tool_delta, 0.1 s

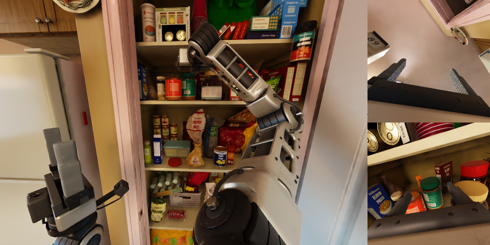R 31 -121 553, -9 7 99, 100 0 9, 90. L -206 71 190, 0 -100 0, -79 0 61, 110. Camera 1311, 0 21 98, 100 0 0

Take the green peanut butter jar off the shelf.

R500500503500500500500
